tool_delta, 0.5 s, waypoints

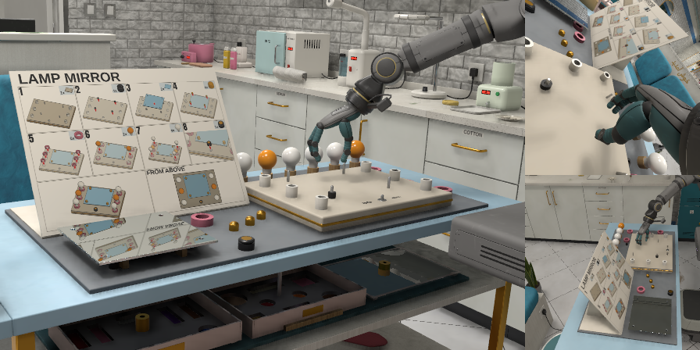R 157 294 1369, 0 100 0, -100 0 7, 41, tips 12 12 105, 20 66 105, 5 66 105. Base. Camera 1234, 1 24 97, 100 -4 0

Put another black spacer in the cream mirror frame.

R364502524499500464501t500500500i500500500m500500500 B500500500
